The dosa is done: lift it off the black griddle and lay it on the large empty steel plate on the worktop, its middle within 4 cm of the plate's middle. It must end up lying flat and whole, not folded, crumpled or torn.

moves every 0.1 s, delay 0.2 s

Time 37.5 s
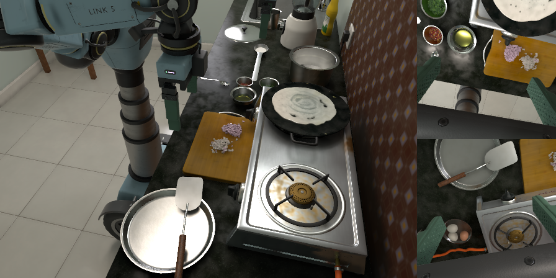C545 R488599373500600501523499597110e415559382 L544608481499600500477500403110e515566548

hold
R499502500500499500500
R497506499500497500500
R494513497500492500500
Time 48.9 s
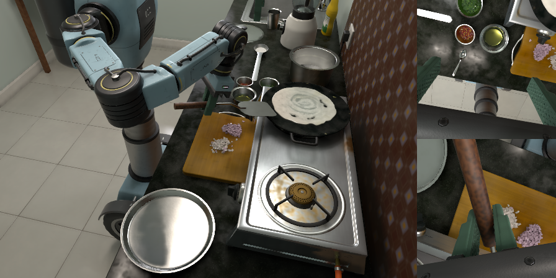C545 R499644425473596490465500594017e457598381 L543609509499600500477500403110e517566578

R501506501e500497500
R500503501e500499500
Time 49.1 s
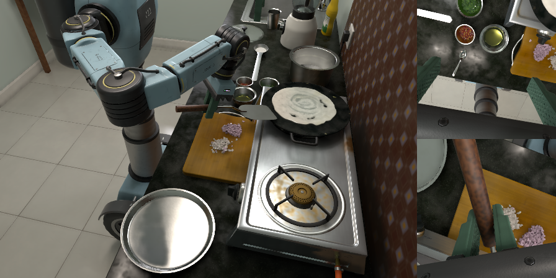C545 R499646425473596490465500594017e458598382 L543608509499600500477500403110e517566578

R500501500500500501500
hold
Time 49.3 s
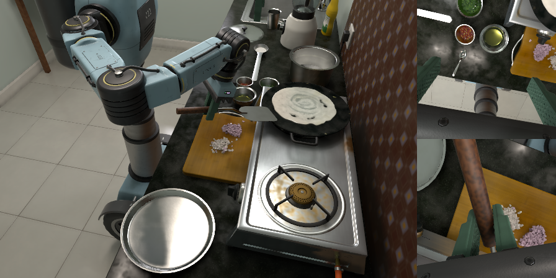C545 R500647425473596490465500594017e458597381 L543608509499600500477500403110e517566578

hold
R504503502500500500500
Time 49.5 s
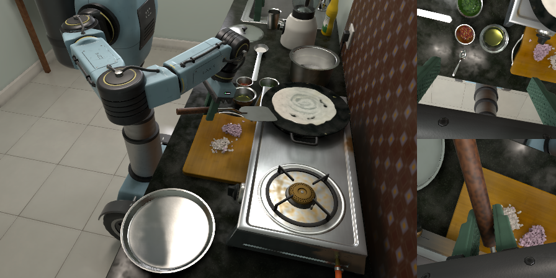C545 R500648425473596490465500594017e458597382 L543608509499600500477500403110e517566578

R510506504500500499500
R515509505501500497500
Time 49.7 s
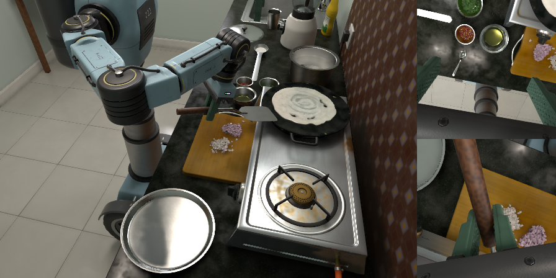C545 R500648425473596490465500594017e458598382 L543608509499600500477500403110e517566578

R517511506501500495500
R518512507502500494500
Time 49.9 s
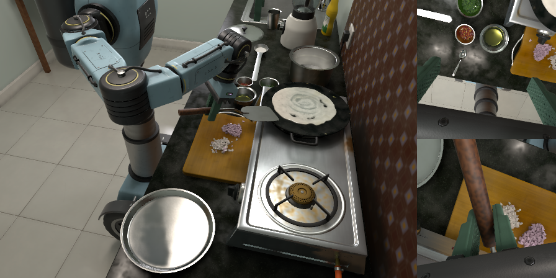C545 R502649426474596491465500594017e460598383 L543608509499600500477500403110e517566578

R519513507502500494500
R520512507502500494500
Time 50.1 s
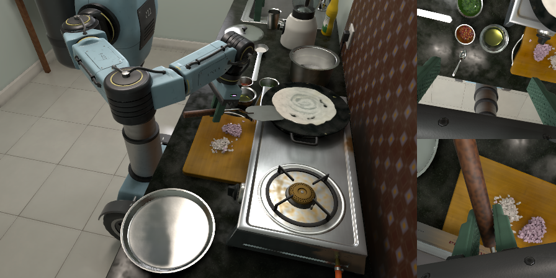C545 R506652428478597492465500594017e461600384 L543608509499600500477500403110e517566578

R520511507502500495500
R520509508502500495500
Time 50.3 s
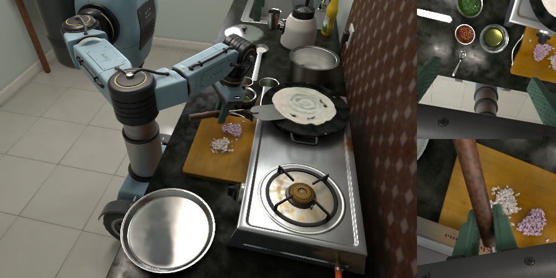C545 R510655429482598493465500594017e463601385 L543608509499600500477500403110e517566578

R520507508502500495500
R520506508501500496500
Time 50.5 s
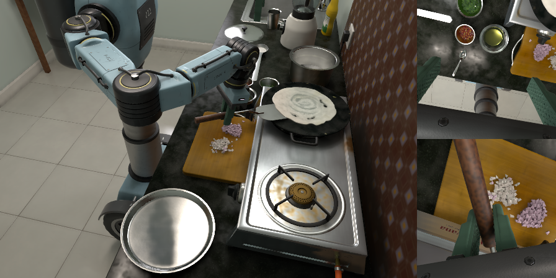C545 R515657431486599495465500594017e465602386 L543608509499600500477500403110e517566578

R520506508501500497500
R521505508501500497500
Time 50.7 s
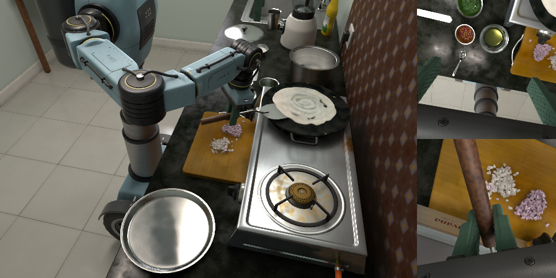C545 R519658432489599496465500594017e467603388 L543608509499600500477500403110e517566578

R521504507e512499511
R517502506500500498500
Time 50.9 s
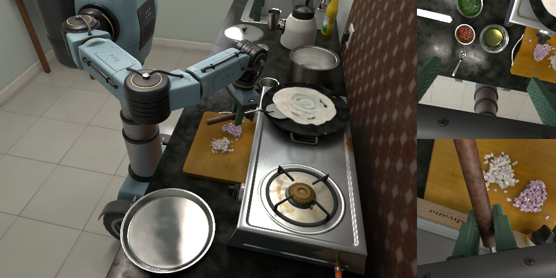C545 R523660434491600497465500594017e470604390 L543608509499600500477500403110e517566578

R513501505
R507501503
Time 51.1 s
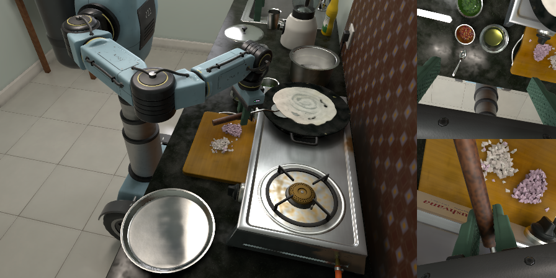C545 R528661436492600497465500594017e472603393 L543608509499600500477500403110e517566578

R503500501501500499500
R500499500
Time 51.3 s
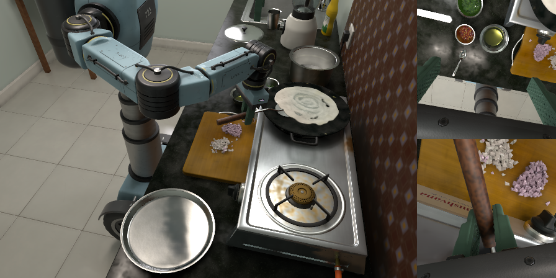C545 R530661437492600497465500594017e474604394 L543608509499600500477500403110e517566578

hold
hold
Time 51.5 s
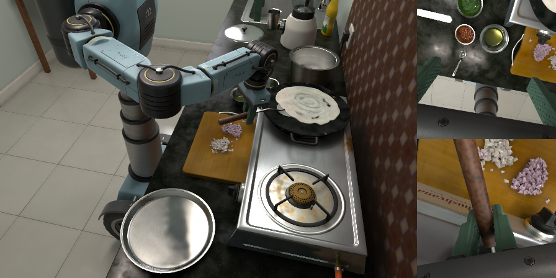C545 R531661437493600498465500594017e473604394 L543608509499600500477500403110e517566578

hold
hold
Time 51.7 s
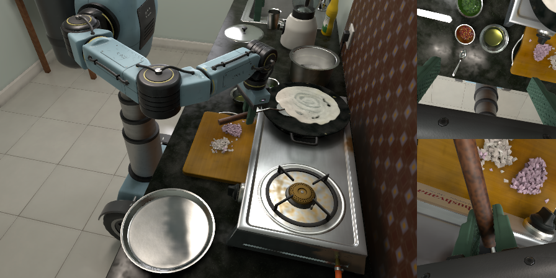C545 R530661437493600498465500594017e473604394 L543608509499600500477500403110e517566578

R501500500500500498500
R502499500501500495500
R503499501504499491500
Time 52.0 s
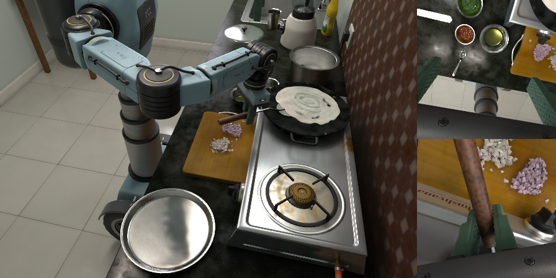C545 R531661437494600498465500594017e473604393 L543608509499600500477500403110e517566578

R504499502505499487500
R505499502506500485500
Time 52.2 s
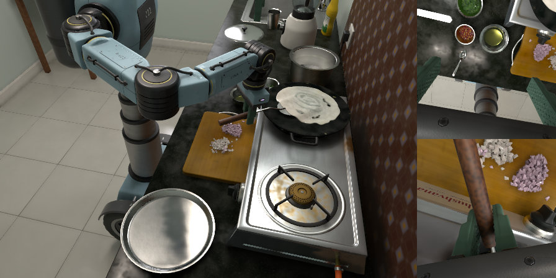C545 R531661437500600500465500594017e471604391 L543608509499600500477500403110e517566578

R507498503507500483500
R508498503507500482500
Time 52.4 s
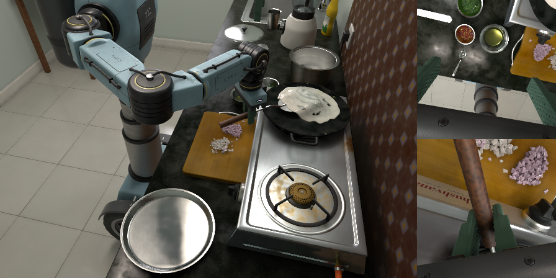C545 R532661437511599504465500594017e467605388 L543608509499600500477500403110e517566578

R508497503507500482500
R507496503507500482500
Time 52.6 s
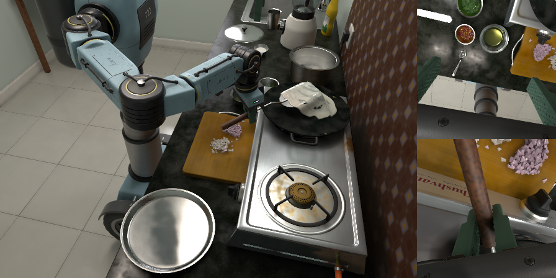C545 R534660438524597509465500594017e463607385 L543608509499600500477500403110e517566578

R506495502507500482500
R500495497507500483500
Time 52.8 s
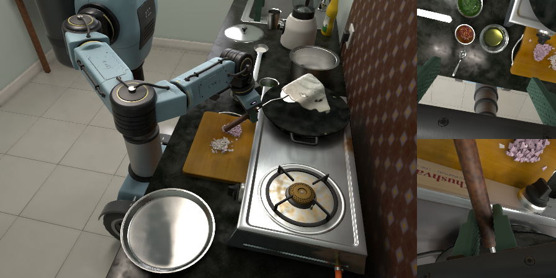C545 R536660439537592514465500594017e458608382 L543608509499600500477500403110e517566578

R493494490506500484500
R481495480505500488500
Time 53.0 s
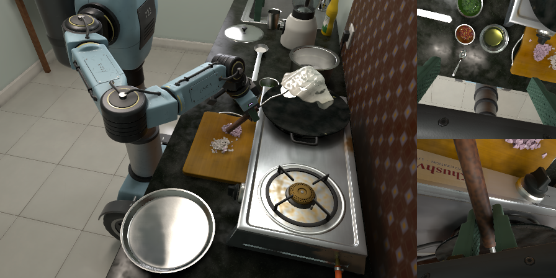C545 R536659438548586518465500594017e452610379 L543608509499600500477500403110e517566578

R470497471503500492500
R465499466502501494500
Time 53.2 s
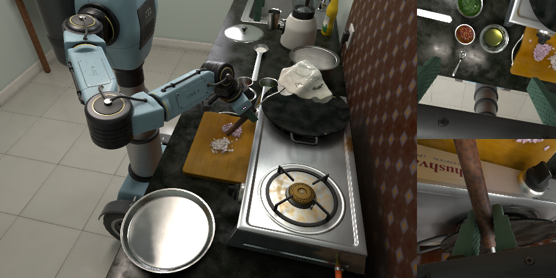C545 R533658434556580521465500594017e443610375 L543608509499600500477500403110e517566578

R464500465502501495500
R463500464502501497500
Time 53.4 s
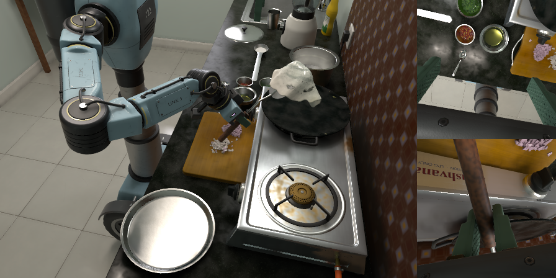C545 R525657427560577522466500594017e431609372 L543608509499600500477500403110e517566578

R462500463501500497500
R461501463501500497500
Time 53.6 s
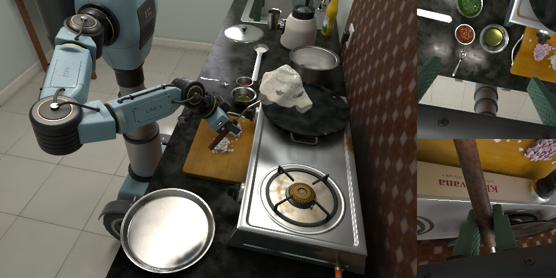C545 R517657419562575522466500594017e418606370 L543608509499600500477500403110e517566578

R461501463501501498500
R461501464501501498500e449484511
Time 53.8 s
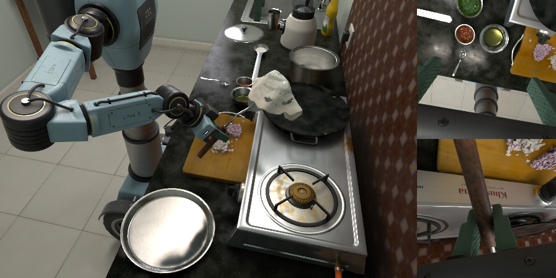C545 R508658411564573523466500594017e405603371 L543608509499600500477500403110e517566578

R461501465501501498500e452486515
R460502465501501498500e454486517
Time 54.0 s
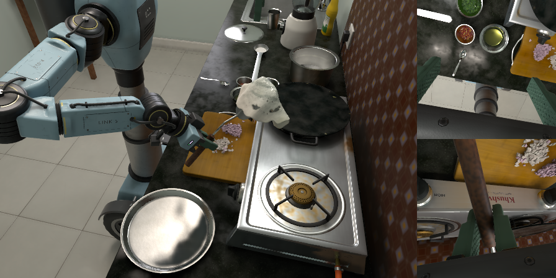C545 R500658404565572523467500594017e394599373 L543608509499600500477500403110e517566578

R459503465e457490519
R459503466500500498500
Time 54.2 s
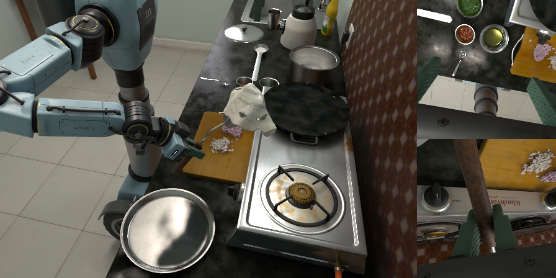C545 R491658396566571523468499595017e384596377 L543608509499600500477500403110e517566578

R457505468500500498500
R457505469
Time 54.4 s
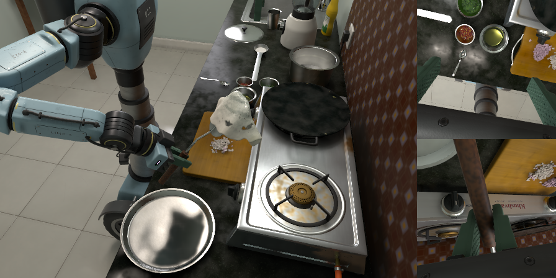C545 R482659389567571523468500595017e375595382 L543609509499600500477500403110e517566578

R456506470500501499500
R456506471
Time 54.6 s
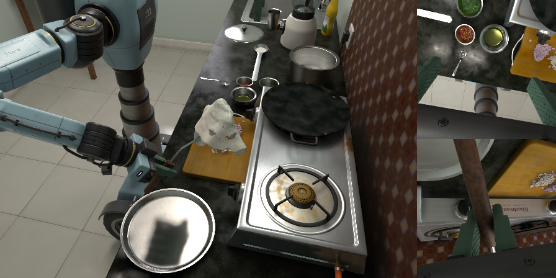C545 R473660382568570523468500595017e367596387 L543608509499600500477500403110e517566578

R456506472
R455507472501500500500
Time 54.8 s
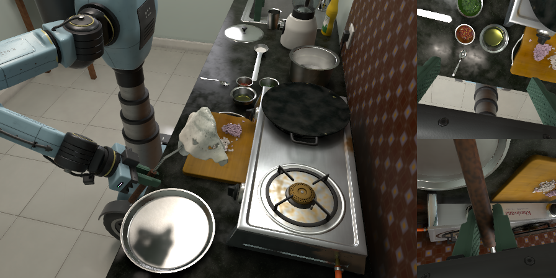C545 R463661376569569522469500595017e361598392 L543608509499600500477500403110e517566578

R455508473
R454509474
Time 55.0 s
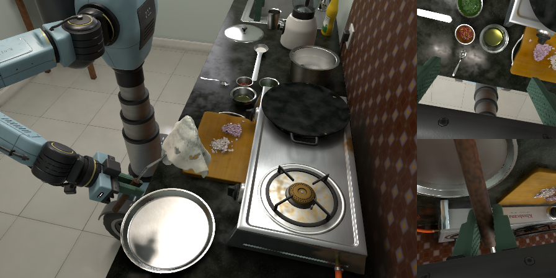C545 R454663370569569522469500595017e357600397 L543608509499600500477500403110e517566578

R454509475500501500500
R453509476
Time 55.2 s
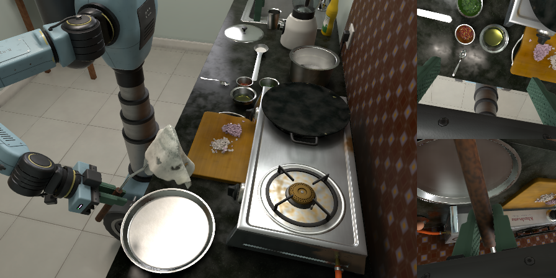C545 R444665364569569523469500595017e354603400 L543608509499600500477500403110e517566578

R453509476
R453509476500501501500
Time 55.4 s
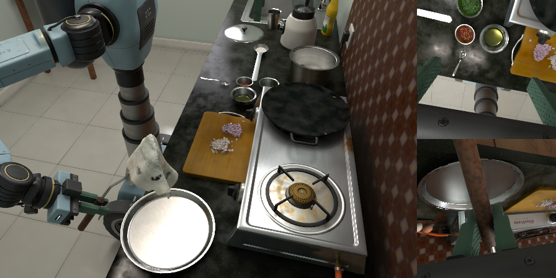C545 R433667359569569522470500595017e352605403 L543608509499600500477500403110e517566578

R453509476
R453510476
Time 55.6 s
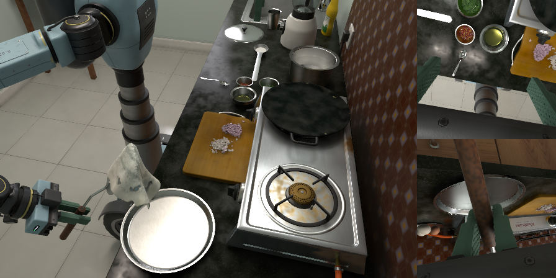C545 R423669353569569522470500596017e351607404 L543608509499600500477500403110e517566578

R454510477
R459508479
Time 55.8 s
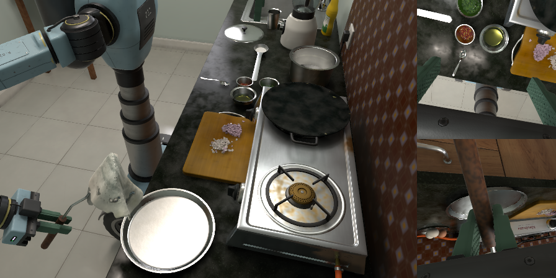C545 R413671348569569521471500596017e351609404 L543608509499600500477500403110e517566578

R466506482500501501500
R476505488
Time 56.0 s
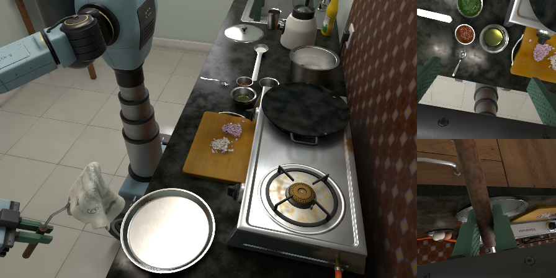C545 R403672344569569521471500596017e353611402 L543608509499600500477500403110e517566578

R486503493
R494501496
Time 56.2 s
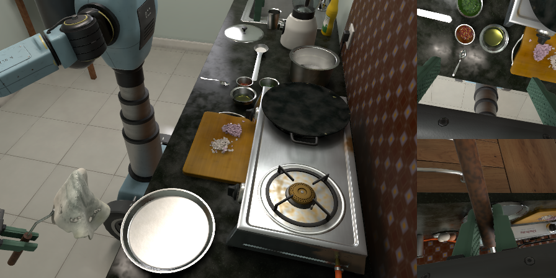C545 R398674341569569521472499596017e354612401 L543608509499600500477500403110e517566578

hold
hold
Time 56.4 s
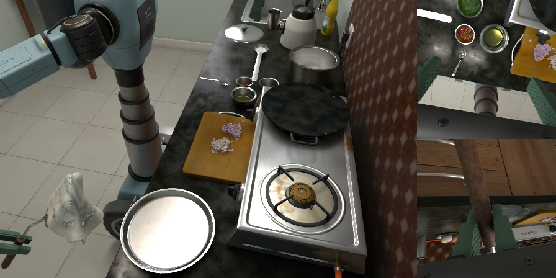C545 R396674340569570521472500596017e355613400 L543608509499600500477500403110e517566578

hold
hold
R498501499499500501500
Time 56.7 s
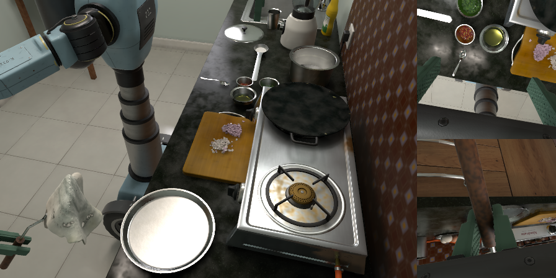C545 R396674340569570521472499596017e355613400 L543608509499600500477500403110e517566578

R496504499498500504500
R494507498497500508500
R492509498496500512500 L500500500
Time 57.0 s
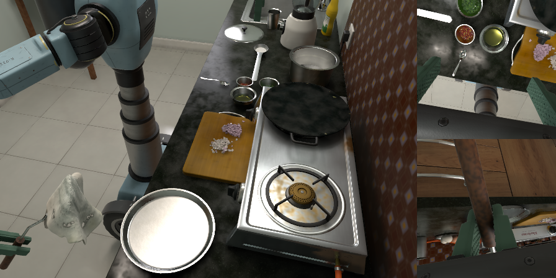C545 R395675340567571520472500596017e355612400 L543608509499600500477500403110e517566578

R491510497496500514500
R491510497495500516500e500479497
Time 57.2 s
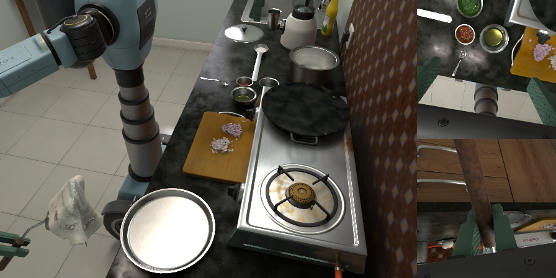C545 R394677339562576518472500596017e354610400 L543608509499600500477500403110e517566578

R496510498495500517500e501475498
R501509501495500517500e502478496
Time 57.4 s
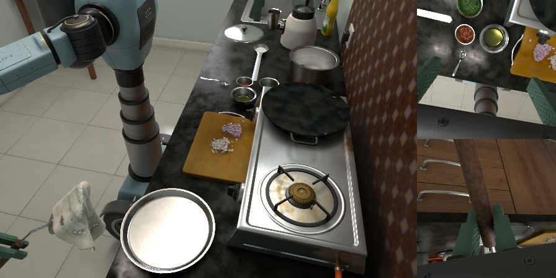C545 R392679338553583516472500596017e354606400 L543608509499600500477500403110e517566578

R510508503495500515500
R517507505496500512500
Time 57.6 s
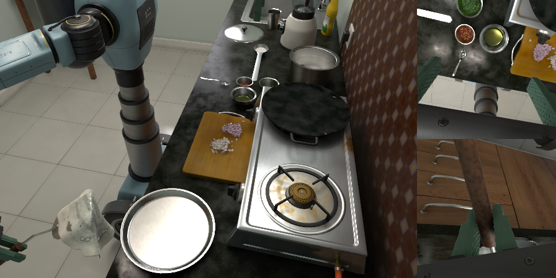C545 R392681338541590512472500596017e355601399 L543608509499600500477500403110e517566578

R521506506497500511500
R522504506497500510500
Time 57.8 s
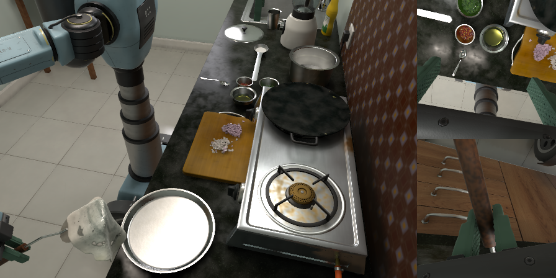C545 R394683339531595509472500596017e356597397 L543608509499600500477500403110e517566578

R522501506497499511500
R521497506496499512500
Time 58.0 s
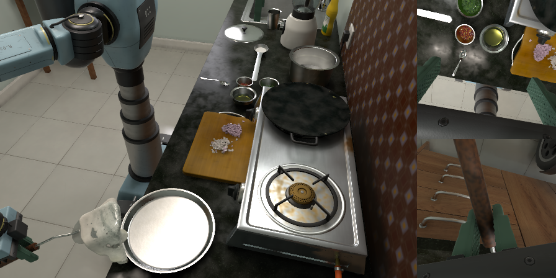C545 R399685341522597507472500596017e359593395 L543608509499600500477500403110e517566578

R520493506496500513500
R518488505496500514500
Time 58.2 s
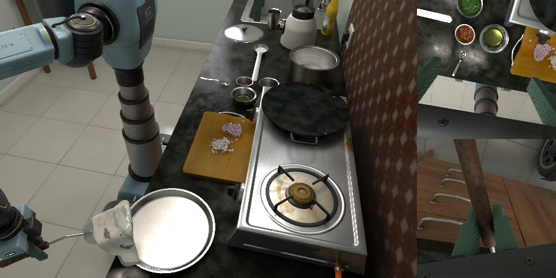C545 R403685342514599504471500596017e362589392 L543608509499600500477500403110e517566578

R518485505496500514500
R518484505496500514500
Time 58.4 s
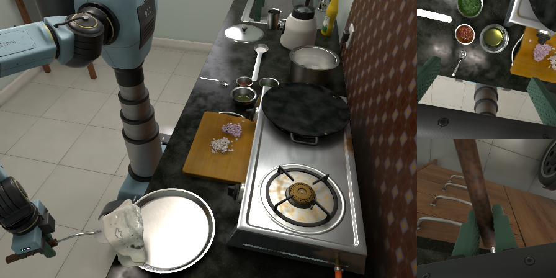C545 R408683343503600501471500596017e367585389 L543608509499600500477500403110e517566578

R517484505496501513500
R516484505496501511500
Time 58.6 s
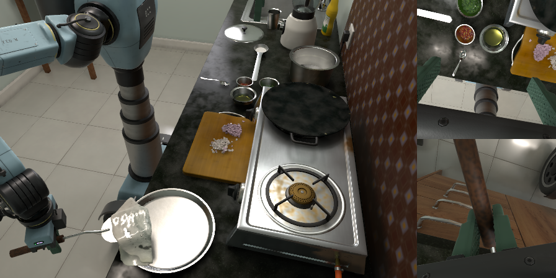C545 R411680344492600498471500596017e370583387 L543608509499600500477500403110e517566578

R514485505497500510500
R514486504498500509500
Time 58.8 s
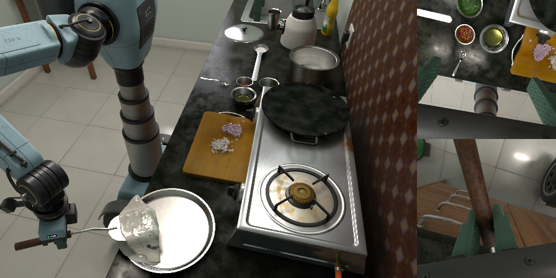C545 R414677345484599496471500596017e372582386 L543608509499600500477500403110e517566578

R515487504498500508500
R516487505498500508500
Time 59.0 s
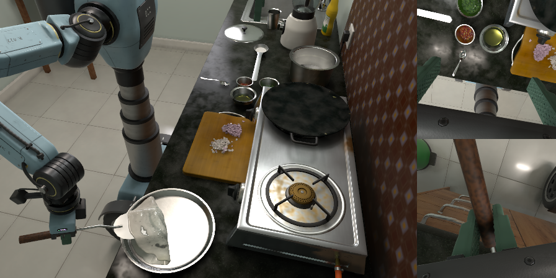C545 R417674346477597493472500596017e375582384 L543608509499600500477500403110e517566578

R517488505498500507500
R517490506498500506500
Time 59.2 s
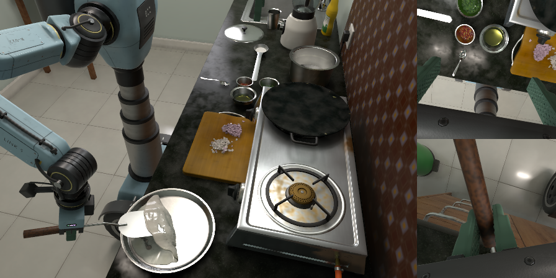C545 R421671347469595491472500596017e379583381 L543608509499600500477500403110e517566578

R520492507499500504500
R522494507499500502500
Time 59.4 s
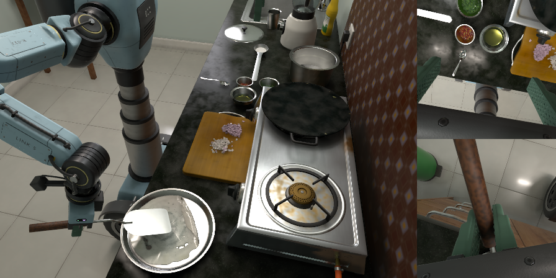C545 R425668348465593490472500596017e382585379 L543608509499600500477500403110e517566578

R519496505500500501500
R513497504500500501500
